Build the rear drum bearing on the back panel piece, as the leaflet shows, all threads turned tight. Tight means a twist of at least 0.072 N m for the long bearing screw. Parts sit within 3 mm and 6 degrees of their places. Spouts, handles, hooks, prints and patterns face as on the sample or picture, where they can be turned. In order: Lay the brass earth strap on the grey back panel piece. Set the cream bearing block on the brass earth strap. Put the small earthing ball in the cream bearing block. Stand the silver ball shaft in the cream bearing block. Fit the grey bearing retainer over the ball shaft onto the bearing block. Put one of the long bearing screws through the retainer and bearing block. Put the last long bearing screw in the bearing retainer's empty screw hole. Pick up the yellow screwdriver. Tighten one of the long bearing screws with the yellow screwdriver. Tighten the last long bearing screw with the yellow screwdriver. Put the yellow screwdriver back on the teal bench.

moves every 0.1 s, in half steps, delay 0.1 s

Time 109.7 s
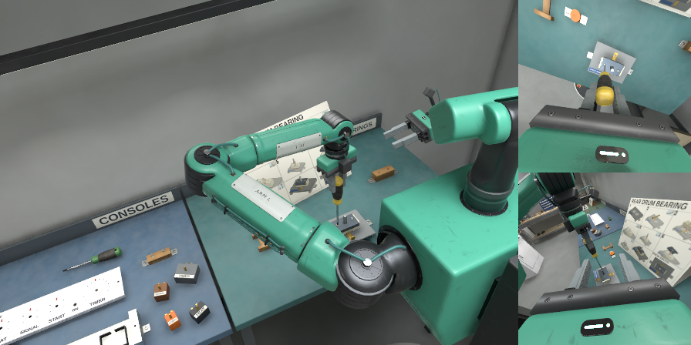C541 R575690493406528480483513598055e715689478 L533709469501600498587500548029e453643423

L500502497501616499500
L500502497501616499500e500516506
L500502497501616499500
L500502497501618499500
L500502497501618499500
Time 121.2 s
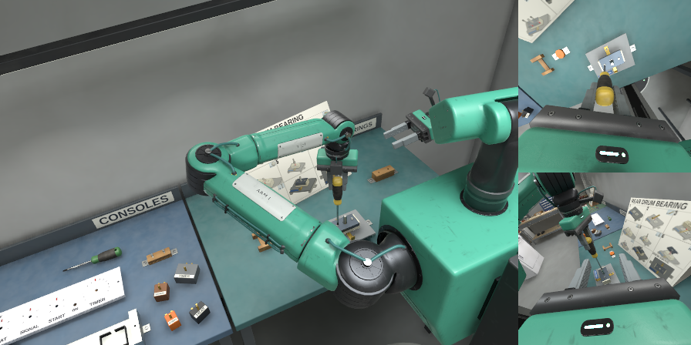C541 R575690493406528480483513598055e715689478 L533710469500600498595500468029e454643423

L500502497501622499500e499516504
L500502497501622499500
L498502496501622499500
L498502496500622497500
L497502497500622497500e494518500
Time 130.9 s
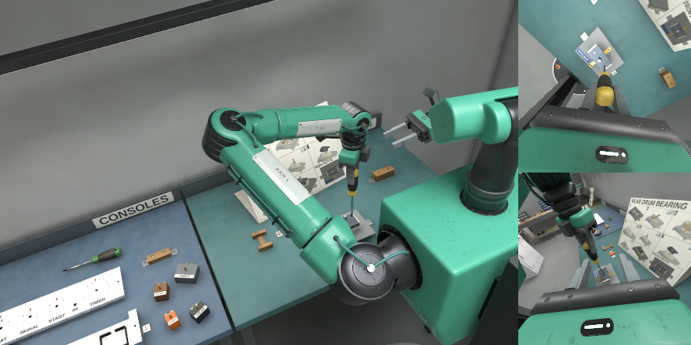C541 R575690493406528480483513598055e715689478 L545707474501600500543499590029e468625429

L498512496
hold
L498504496
hold
hold
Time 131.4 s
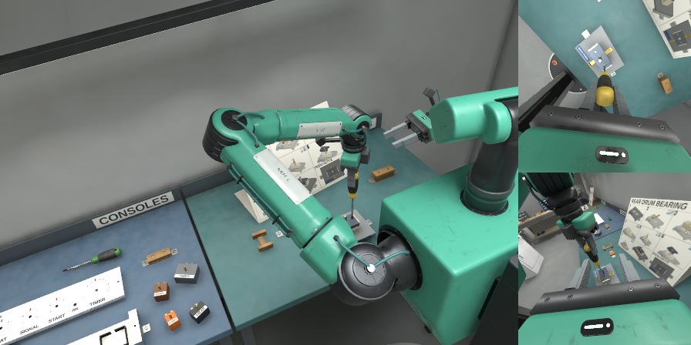C541 R575690493406528480483513598055e715689478 L545709474502600500538499593029e468625429

L499504499499520499500
L499504499499546499500
L499502499501580499500e492524506
L498502496503606497500
L500502497503618497500
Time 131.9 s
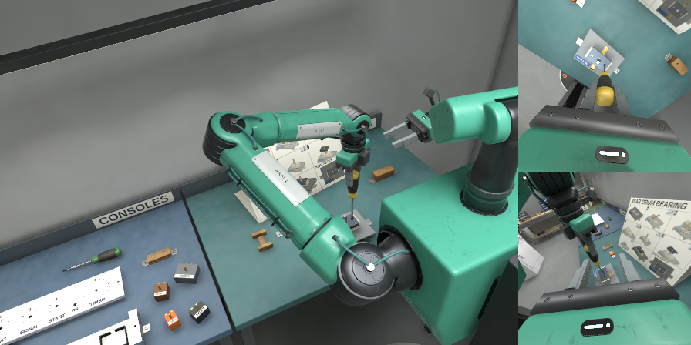C541 R575690493406528480483513598055e715689478 L545709474501600499571499570029e467628430

L500502497500622497500e491536510
L500502500500622497500
L500502497500624497500
L501502496503624497500e495530509
L500502494501622496500
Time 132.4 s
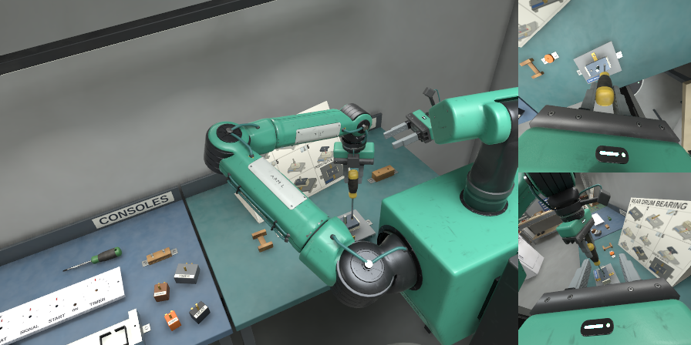C541 R575690493406528480483513598055e715689478 L545709474500600498596500471029e465636432

L500502497501622496500
L500502497500622497500
L500502497500622497500e493526505
L501502496501624496500
L500502494501624496500
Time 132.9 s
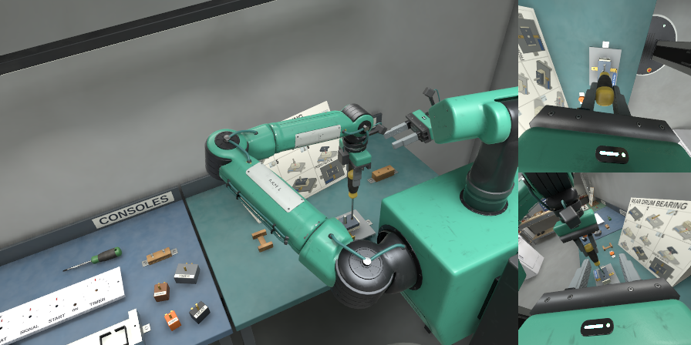C541 R575690493406528480483513598055e715689478 L545709474499600499519499402029e464642434

L500502494500622497500e493524502
L498502496500622497500
L498502496500622497500
L498502496500624497500e496522502
L498502496500624497500
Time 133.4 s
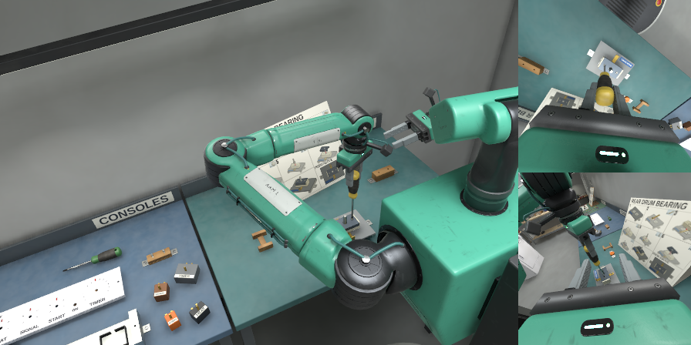C541 R575690493406528480483513598055e715689478 L545709474499600501422500437029e462648434

L498502496500622497500
L498502496501622499500
L498502496501624499500e497518500
L498502496501620499500
L498502496501596499500
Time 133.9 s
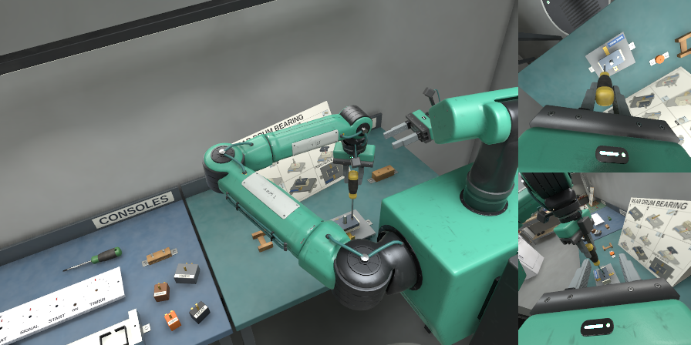C541 R575690493406528480483513598055e715689478 L545709474500600502408500540029e461653434

L498500496501568499500
L497494497
L499488499499502499500
L500488497499470501500
L500492497499442501500e504484501
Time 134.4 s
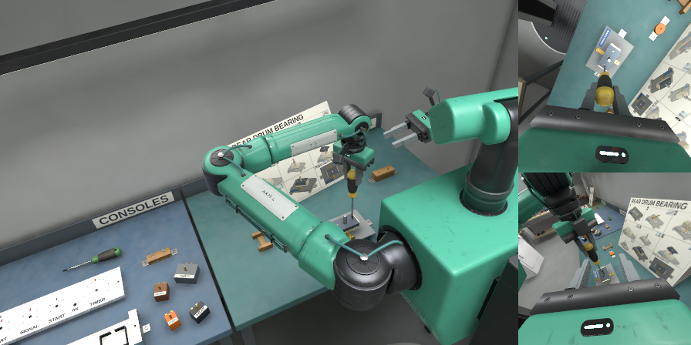C541 R575690493406528480483513598055e715689478 L545708474501600501428500569029e460655434

L500496497499414501500e503482500
L500496497500394500500
L500498497499386501500
L500498497499384501500e507480501
L500498497499384501500
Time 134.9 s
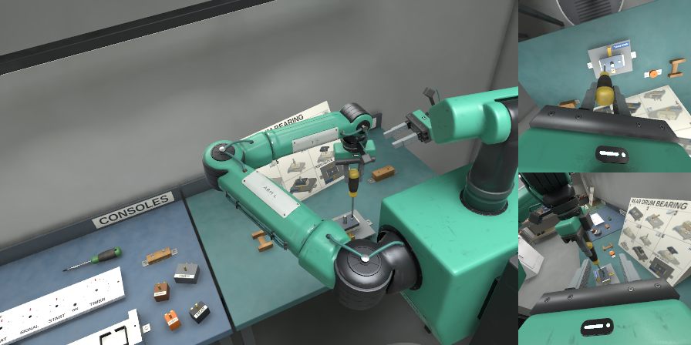C541 R575690493406528480483513598055e715689478 L545708474500600501400500491029e461651434

L500498497500382503500
L500498497499382501500
L500498497499382501500e506480500
L499498499499384501500
L499498499500384503500
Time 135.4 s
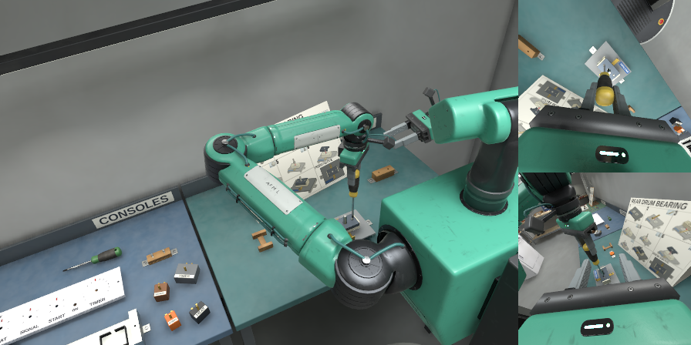C541 R575690493406528480483513598055e715689478 L545708474499600500458499409029e463645434

L499498499499382501500e504478496
L499498499499382501500
L497496497500382503500
L498498496500384503500
L498498496499384501500e505474494
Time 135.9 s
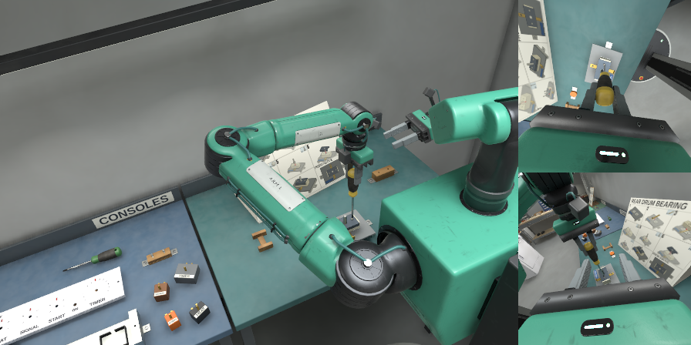C541 R575690493406528480483513598055e715689478 L545708474499600499558499419029e464639433

L498498496499384501500
L499496499500382503500
L498498496500382503500
L498498496499382501500
L498500496499388501500e510470492
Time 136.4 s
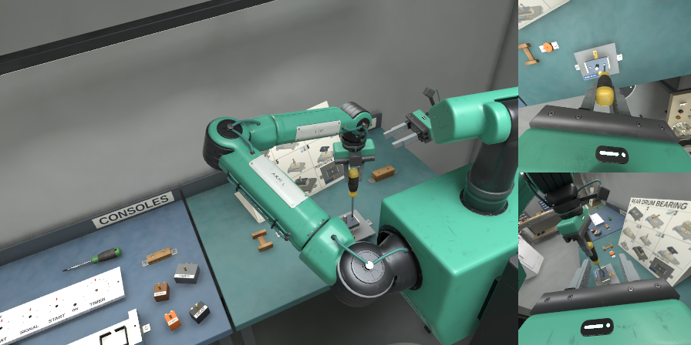C541 R575690493406528480483513598055e715689478 L545708474501600499599499510029e465632431

L497500497499408501500
L500500497500434500500
L500506497500464500500
L498510496
L497508497
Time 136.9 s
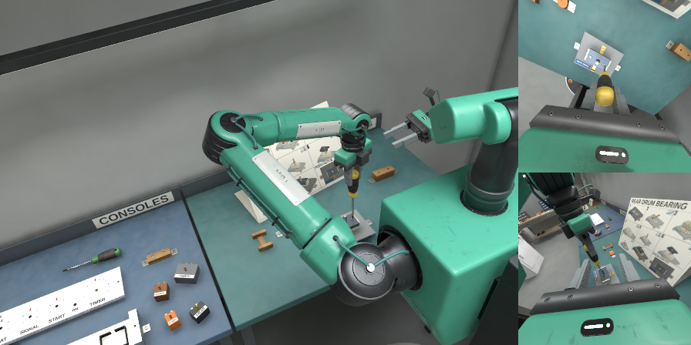C541 R575690493406528480483513598055e715689478 L545709474502600499575499566029e467627430

L500504497500500500500
hold
hold
L499502499500522497500
L499502499500550497500
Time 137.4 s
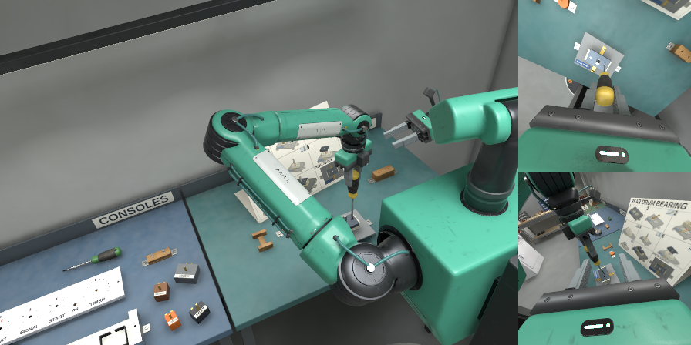C541 R575690493406528480483513598055e715689478 L545709474501600499576499565029e468627430

L500502497501582499500
L500502497503606497500e490530508
L500502497503618497500
L500502497501622496500
L500502497501622496500
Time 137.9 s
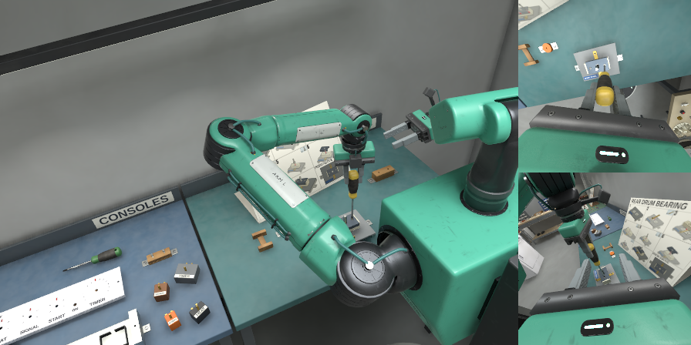C541 R575690493406528480483513598055e715689478 L545709474500600499599500488029e466633432

L500502497501622496500e493530507
L500502497501622496500
L501502496503622497500
L501502496503622497500
L500502497500622497500e492526503
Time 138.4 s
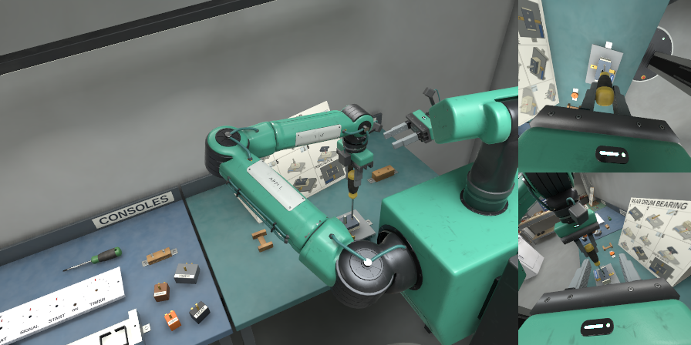C541 R575690493406528480483513598055e715689478 L545709474499600499537500407029e464640433

L500502497500622497500
L498502496500622497500
L498502496501622496500e490526499
L498502496500622497500
L498502496500622497500
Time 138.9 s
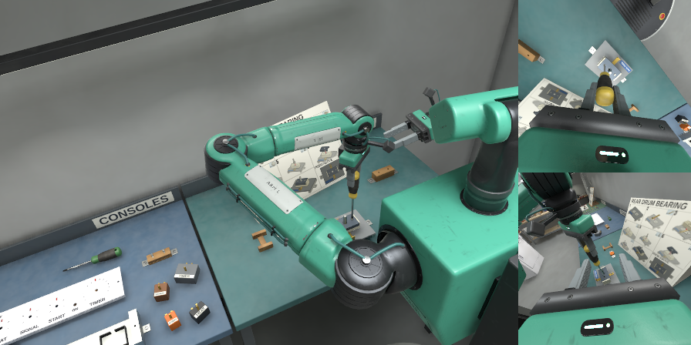C541 R575690493406528480483513598055e715689478 L545709474499600501436500423029e463645434

L498502496500622497500e494524500
L498502496500622497500
L498502496500622497500
L498502496500622497500e494522500
L497502494500618497500
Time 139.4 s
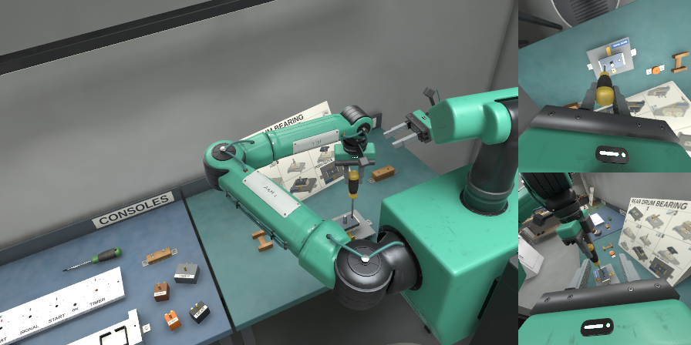C541 R575690493406528480483513598055e715689478 L545709474500600501402500520029e461651434

L498502496501598499500
L498500496501570499500
L498494496
L498488496500502500500
L498488496500470500500
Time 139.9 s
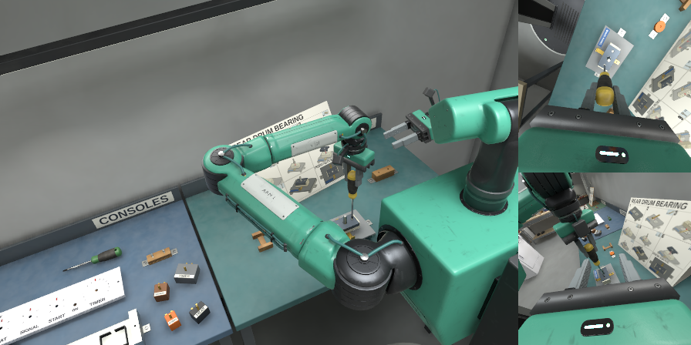C541 R575690493406528480483513598055e715689478 L545709473501600502431500573029e460654434

L500492497500442500500e501486499
L500496497499414501500e503482500
L500496497499396501500
L500498497499386501500
L500498497499382501500e507480501
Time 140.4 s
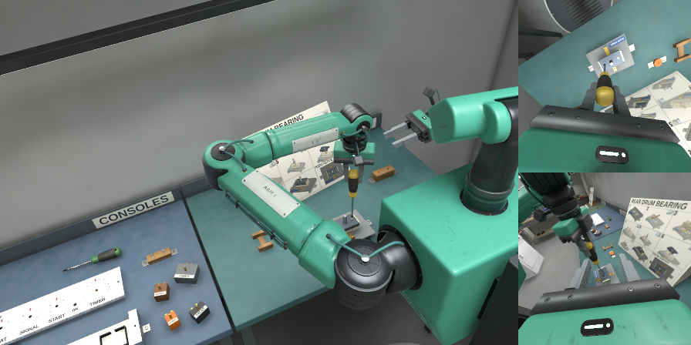C541 R575690493406528480483513598055e715689478 L545708473500600502401500514029e461650434

L500498497499382501500
L500498497500384500500
L500498497500384500500e504482498
L499498499499382501500
L499498499499382501500
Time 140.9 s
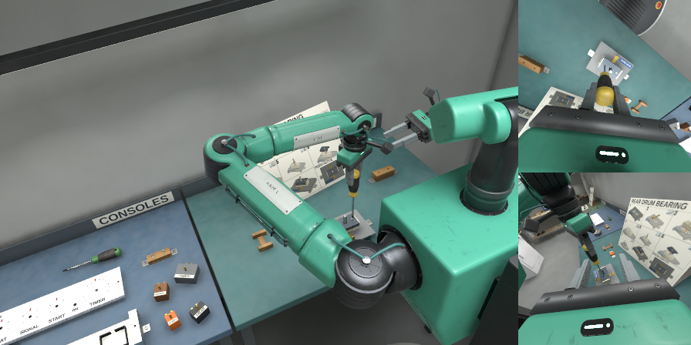C541 R575690493406528480483513598055e715689478 L545708474499600500439500421029e462645434

L500498497499382501500e507478498
L499498499499384501500
L499498499500384503500
L499498499500382503500e508474497
L499496499499382501500
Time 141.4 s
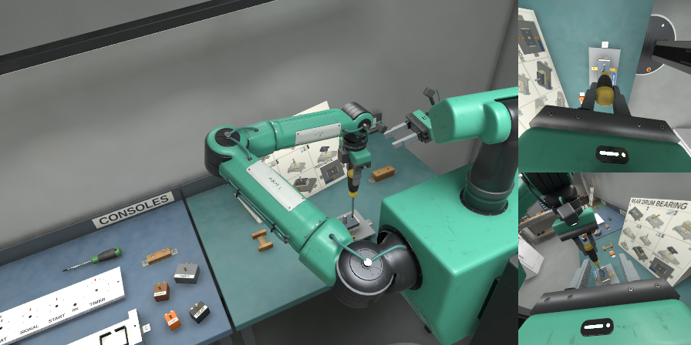C541 R575690493406528480483513598055e715689478 L545708474499600499539499408029e464639433

L498498496499384501500
L498498496499384501500
L497498497500382503500e508470494
L497498497500382503500
L498498496499384501500
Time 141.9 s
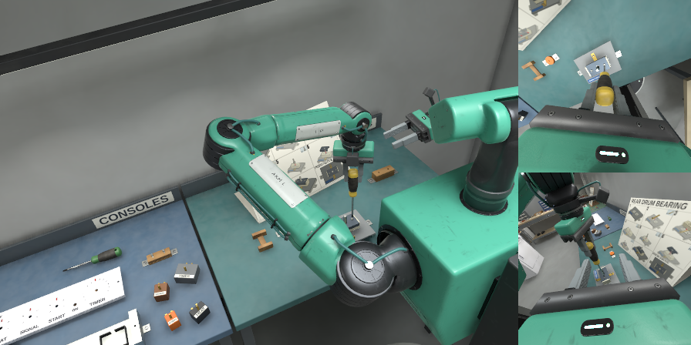C541 R575690493406528480483513598055e715689478 L545708474501600498599499488029e465632431

L498498496499388501500e511470491
L500500497499408501500
L500502497499432501500
L498506496500464500500
L497510497
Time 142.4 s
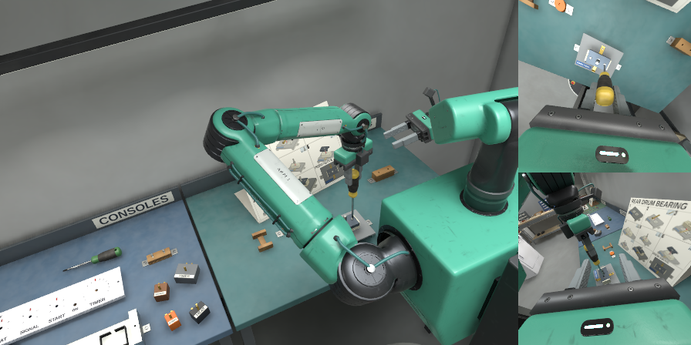C541 R575690493406528480483513598055e715689478 L545708474502600499577499563029e468625430

L498508496500498500500
hold
L500502497500500500500
hold
L500502497500504500500
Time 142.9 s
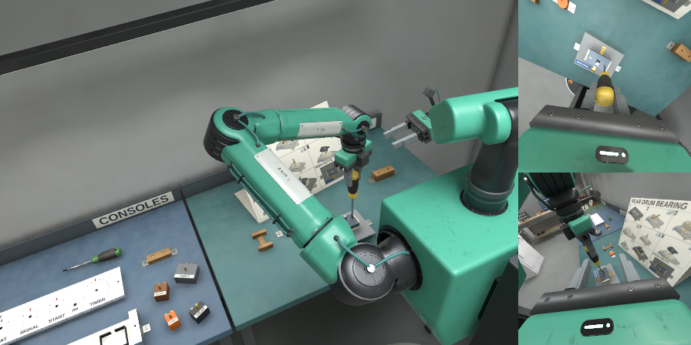C541 R575690493406528480483513598055e715689478 L545709474501600499576499565029e468625430

L498502496501524499500
L500502497501548499500
L500502497500580497500
L499502499500604497500e491532510
L500502497500618497500
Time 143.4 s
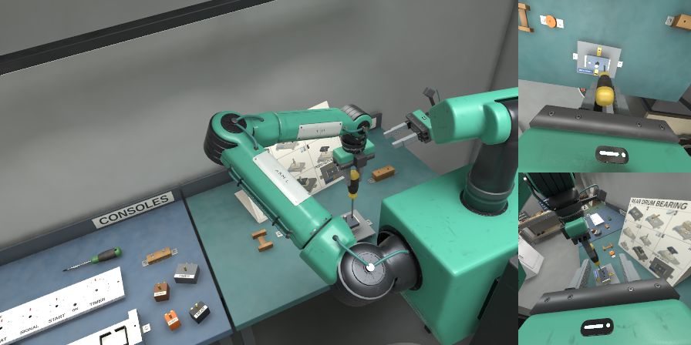C541 R575690493406528480483513598055e715689478 L545709474501600499596500529029e467628431

L500502497503622497500
L500502497503622497500
L500502497501620496500e492530506
L500502497500622497500
L501502496501622496500
